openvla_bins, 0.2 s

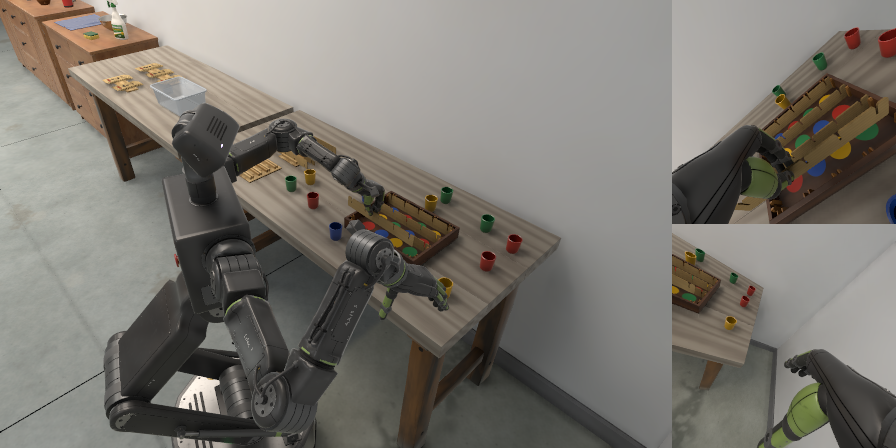R 149 168 954, 0 79 62, 93 -23 30, 96, tips 15 -12 123, 21 106 124, 4 106 125, -13 107 122, -28 104 102. L 118 -41 1514, 1 76 65, -75 44 -49, 0, tips 15 -41 124, 23 -54 125, 6 -54 125, -11 -43 56, -22 -42 51. Base. Camera 1012, 0 -79 -62

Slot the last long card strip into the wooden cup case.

128 128 128 128 128 128 255 128 128 128 128 128 128 128 128 128 128 128 128 128 128 128 136 138 124 129 128 127 0 128 128 128 128 128 128 128 128 128 128 128 128 128 128 128 128 128 128
